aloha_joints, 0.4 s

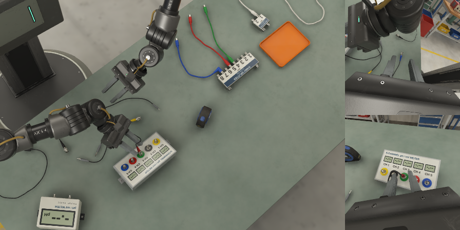R joints 72 -2 -86 83 -39 -59 103, 635 143 74, 75 34 -56, 50 -85 15, 30. L joints -62 130 31 123 2 20 82, 440 164 131, 1 -83 -56, -98 -12 16, 34. Torso joints 716. Camera 1001 -91 1748, -22 23 -95, 57 82 6
[-1.087, 2.276, 0.544, 2.141, 0.037, 0.347, 1.437, 0.31, 1.262, -0.029, -1.506, 1.445, -0.678, -1.025, 1.789, 0.27, 0.716]

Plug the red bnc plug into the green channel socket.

[-1.085, 2.276, 0.544, 2.142, 0.036, 0.348, 1.438, 0.31, 1.225, -0.028, -1.281, 1.619, -1.100, -1.165, 2.010, 0.27, 0.715]
